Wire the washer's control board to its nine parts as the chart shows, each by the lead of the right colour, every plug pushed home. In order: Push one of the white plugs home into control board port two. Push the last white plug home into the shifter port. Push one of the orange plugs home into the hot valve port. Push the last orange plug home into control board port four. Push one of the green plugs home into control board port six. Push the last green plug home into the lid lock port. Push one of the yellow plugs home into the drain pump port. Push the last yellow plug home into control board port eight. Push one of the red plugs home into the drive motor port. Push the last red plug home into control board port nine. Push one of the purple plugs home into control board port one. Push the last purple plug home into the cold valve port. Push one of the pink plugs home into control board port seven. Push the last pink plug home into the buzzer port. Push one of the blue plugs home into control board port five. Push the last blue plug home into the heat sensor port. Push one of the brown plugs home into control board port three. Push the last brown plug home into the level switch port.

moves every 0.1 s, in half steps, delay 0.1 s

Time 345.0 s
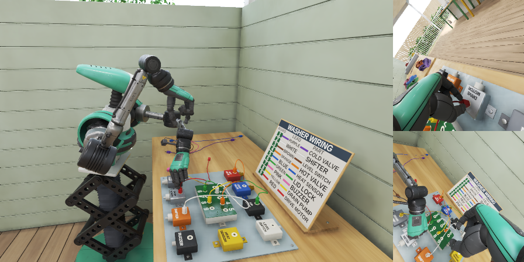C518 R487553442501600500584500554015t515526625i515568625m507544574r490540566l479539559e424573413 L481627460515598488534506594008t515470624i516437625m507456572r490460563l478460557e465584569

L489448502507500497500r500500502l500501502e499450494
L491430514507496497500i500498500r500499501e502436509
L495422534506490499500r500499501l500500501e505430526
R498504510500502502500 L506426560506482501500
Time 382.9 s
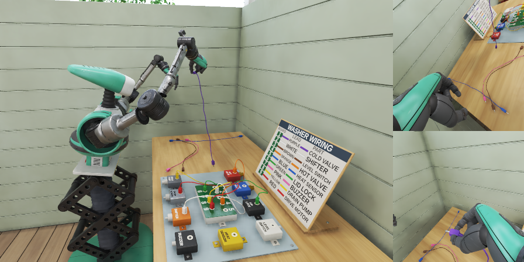C518 R498523557472577557589499545002t516535624i516558625m507545563r490543556l478542551e460546464 L458552648500600500407500536016t515475624i516432625m507457574r490460565l479461560e380565663

R520580414477496491500e493538433
R520578410479494492500e489536434
R522572404480494490500
R525570397480494490500
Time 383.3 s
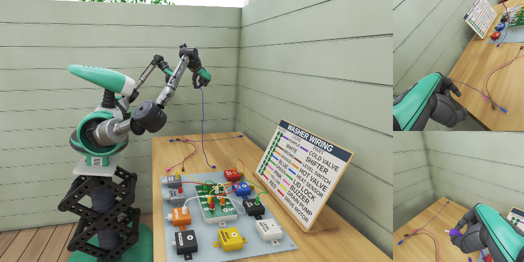C518 R503539538476586545588500548002t516535624i516558625m507545563r490543556l478542551e458554450 L458552648500600500407500536016t515475624i516432625m507457574r490460565l479461560e380565663

R526564391480496490500
R527562387480496490500
R526562385478494489500e465530442
R526562383478494489500
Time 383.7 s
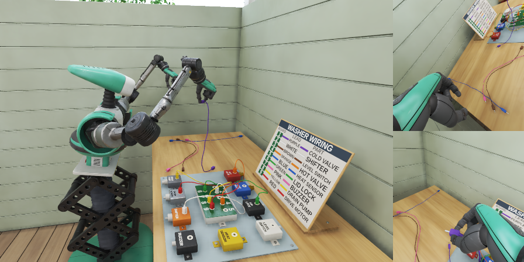C518 R509553515482593532586500551002t516535624i516558625m507545563r490543556l478542551e452561437 L458552648500600500407500536016t515475624i516432625m507457574r490460565l479461560e380565663

R525562387478494487500t501512496i502488496r500501499
R526564391478496487500t501511497i502489497m500500499
R522572400477494485500t501509497i501491497
R521578408475494485500t501508498i501491497
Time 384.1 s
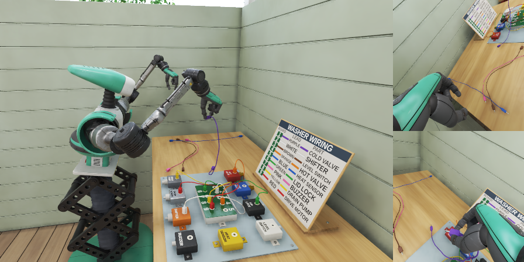C518 R514566493490598517584499554002t516534624i516558626m507545562r490543556l478542551e445567428 L458552648500600500407500536016t515475624i516432625m507457574r490460565l479461560e380565663

R516588420471494482500m500500501r500500501
R514594431469494481500
R511604445468492479500
R509610457468492477500
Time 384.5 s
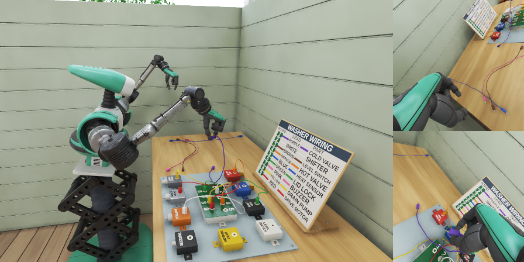C518 R518585478503600497581500558003t516534625i516558626m507545563r490543556l478542551e436574420 L458552648500600500407500536016t515475624i516432625m507457574r490460565l479461560e380565663

R504614468468492477500
R501612478472492478500
R499608485475492481500
R500598492479494483500
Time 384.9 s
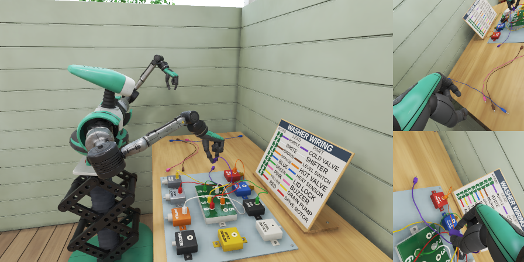C518 R520608472518596478578500563003t516534625i516558626m507545563r490543556l478542551e428578416 L458552648500600500407500536016t515475624i516432625m507457574r490460565l479461560e380565663

R499582494482496486500
R499568496486496489500
R498552498491498492500
R500540500495498495500
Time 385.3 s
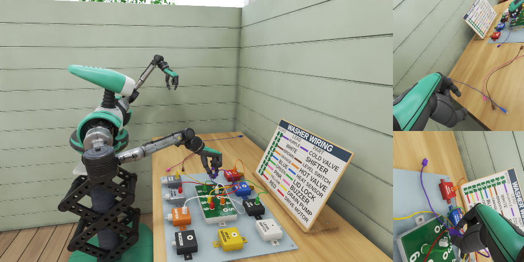C518 R520623470527591469576500565003t516534625i516558626m507545563r490543556l478542551e425580414 L458552648500600500407500536016t515475624i516432625m507457574r490460565l479461560e380565663

R500526500l500499501
R500516500
R500508500
hold
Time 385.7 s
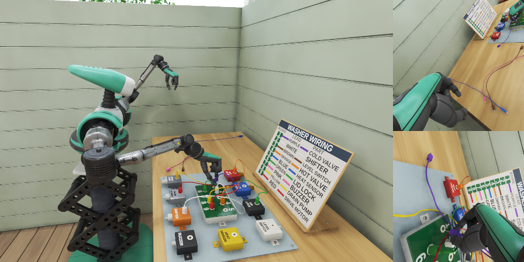C518 R520627470528591468576500565003t516534625i516558626m507545563r490543557l478541552e425581414 L458552648500600500407500536016t515475624i516432625m507457574r490460565l479461560e380565663

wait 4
R498498500
hold
hold
R500498500
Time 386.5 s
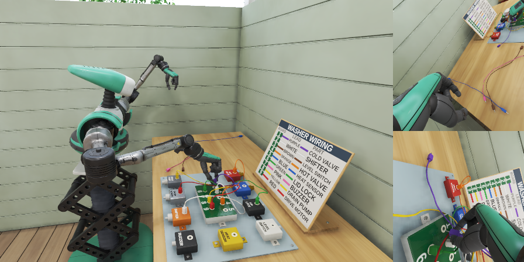C518 R520627470528591468576500565003t516534625i516558626m507545563r490543557l478541552e425581414 L458552648500600500407500536016t515475624i516432625m507457574r490460565l479461560e380565663

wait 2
R505506503495498505500
R511514508492496511500e530498512
R513514509492496509500
R510510502
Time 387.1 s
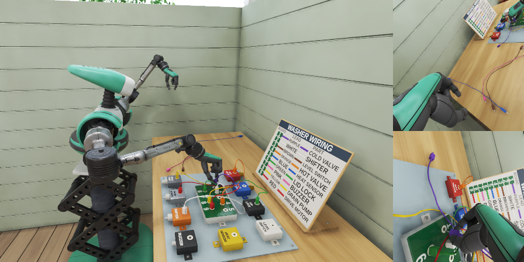C518 R521628471524591465575505566003t516534625i516558626m507545563r490543557l478541552e429581416 L458552648500600500407500536016t515475624i516432625m507457574r490460565l479461560e380565663

R505510497
R505508497
R502506498
R500506500
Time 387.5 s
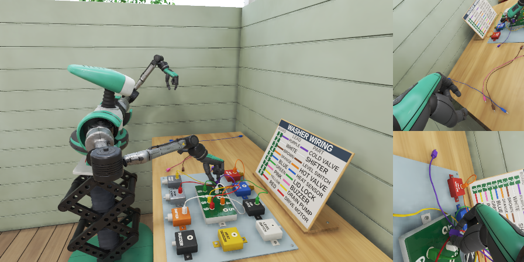C518 R522630471524590465574506567003t516534625i516558626m507545563r490543557l478541552e430581416 L458552648500600500407500536016t515475624i516432625m507457574r490460565l479461560e380565663

R498502502
R495500505
R493500507t501511497i502490497
R492500509t500509497i501492497r500500499l501501499
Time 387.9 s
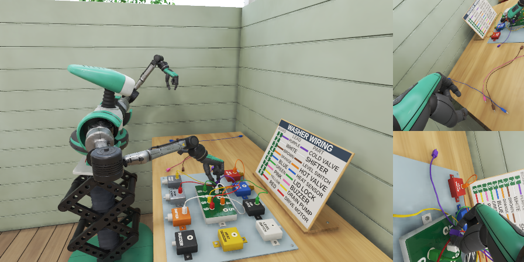C518 R522630472524590465574506567003t516534625i516558626m507545563r490543557l478541552e429581416 L458552648500600500407500536016t515475624i516432625m507457574r490460565l479461560e380565663

R493500507t501511497i502490497
R493502507t501512496i502488496
Rt502513496i502486495m500500499
Rt502515495i502484494
